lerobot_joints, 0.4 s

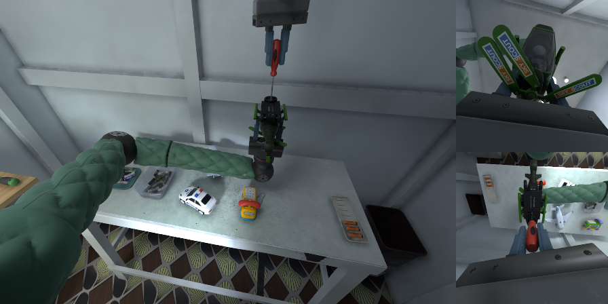R joints 124 29 -97 103 120 -96 58, 668 -20 566, 0 -6 -100, -25 97 -6, 22. L joints 73 26 -99 106 -110 -102 96, 651 -29 398, 0 1 100, -1 100 -1, 57. Torso joints 664. Base. Head 9 39. Camera 149 14 683, 76 13 -64, 16 -99 0
{"right_j1.pos": 124.3, "right_j2.pos": 29.2, "right_j3.pos": -97.2, "right_j4.pos": 103.4, "right_j5.pos": 119.7, "right_j6.pos": -96.0, "right_j7.pos": 58.2, "right_grip.pos": 20, "left_j1.pos": 72.8, "left_j2.pos": 26.2, "left_j3.pos": -99.4, "left_j4.pos": 105.8, "left_j5.pos": -110.5, "left_j6.pos": -102.0, "left_j7.pos": 96.4, "left_grip.pos": 52, "t1.pos": 663.9, "forward.pos": 0.0, "left.pos": 0.0, "turn_left.pos": 0.0, "pan.pos": 9.4, "tilt.pos": 39.0}

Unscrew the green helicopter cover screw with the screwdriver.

{"right_j1.pos": 131.2, "right_j2.pos": 28.0, "right_j3.pos": -105.9, "right_j4.pos": 103.3, "right_j5.pos": 124.4, "right_j6.pos": -90.0, "right_j7.pos": 109.1, "right_grip.pos": 0, "left_j1.pos": 72.8, "left_j2.pos": 26.2, "left_j3.pos": -99.4, "left_j4.pos": 105.8, "left_j5.pos": -110.5, "left_j6.pos": -102.0, "left_j7.pos": 96.4, "left_grip.pos": 43, "t1.pos": 664.2, "forward.pos": 0.0, "left.pos": 0.1, "turn_left.pos": 0.0, "pan.pos": 9.4, "tilt.pos": 39.0}
